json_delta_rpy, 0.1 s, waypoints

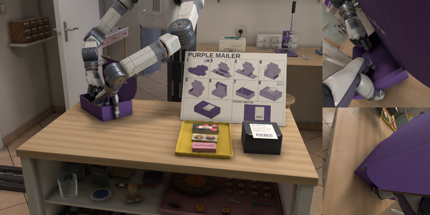R 530 22 25, 26 -14 -95, 10 99 -12, 10, tips 15 37 125, 23 62 124, 6 61 123, -11 43 54, -22 42 51. L 558 200 17, -7 3 -100, 9 100 3, 64, tips 13 -7 124, 20 -83 125, 2 -89 123, -12 -82 122, -28 -83 109. Base. Camera 1351 1331 541, -65 -68 -34, -72 70 -1

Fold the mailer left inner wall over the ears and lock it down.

{"right": {"position": {"x": 3.4, "y": -0.4, "z": -3.0}, "rotation": {"roll": 0.4, "pitch": 0.4, "yaw": 0.0}, "grip": 0.00, "thumb": {"thumb_x": 2.1, "thumb_y": 16.6, "thumb_z": -5.7}, "index": {"index_x": -0.7, "index_y": -0.3, "index_z": -0.2}, "middle": {"middle_x": 0.0, "middle_y": -0.2, "middle_z": -0.1}, "ring": {"ring_x": 0.5, "ring_y": -0.2, "ring_z": 1.5}, "little": {"little_x": 1.0, "little_y": -0.7, "little_z": 0.9}}, "left": {"position": {"x": 3.5, "y": -0.5, "z": -3.0}, "rotation": {"roll": 0.4, "pitch": 0.4, "yaw": 0.0}, "grip": 0.51, "thumb": {"thumb_x": 1.4, "thumb_y": -6.1, "thumb_z": 0.7}, "index": {"index_x": 0.9, "index_y": 0.6, "index_z": 1.1}, "middle": {"middle_x": 1.6, "middle_y": 0.4, "middle_z": 2.6}, "ring": {"ring_x": 0.0, "ring_y": 0.1, "ring_z": 0.0}, "little": {"little_x": -0.1, "little_y": 0.0, "little_z": 0.0}}, "base": {"forward": -0.3, "left": 0.4, "turn_left": 0.0}}
